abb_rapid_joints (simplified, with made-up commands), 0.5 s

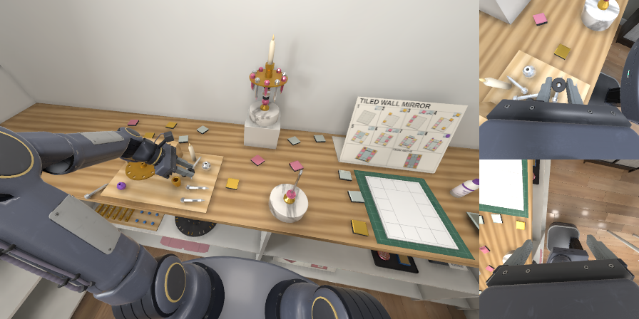R joints -3 -32 -27 88 -35 110 41, 117 -483 1193, 0 0 -100, -98 -21 0, 110. L joints 15 11 -10 111 28 57 -111, 414 251 988, 23 -60 -77, -93 -36 0, 28. Torso joints 493. Base. Head 8 49. Camera 48 11 1504, 65 9 -75, 14 -99 0
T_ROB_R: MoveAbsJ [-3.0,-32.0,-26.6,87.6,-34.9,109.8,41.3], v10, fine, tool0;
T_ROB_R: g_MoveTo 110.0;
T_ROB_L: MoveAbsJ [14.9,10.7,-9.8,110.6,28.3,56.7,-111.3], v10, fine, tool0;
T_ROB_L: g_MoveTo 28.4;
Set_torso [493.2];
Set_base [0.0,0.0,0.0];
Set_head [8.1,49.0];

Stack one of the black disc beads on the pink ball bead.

T_ROB_R: MoveAbsJ [-3.0,-32.0,-26.7,87.5,-34.9,109.8,41.3], v10, fine, tool0;
T_ROB_L: MoveAbsJ [-1.2,12.4,1.8,107.0,22.4,60.9,-96.9], v400, fine, tool0;
T_ROB_L: g_MoveTo 22.5;
Set_base [0.1,0.0,0.0];
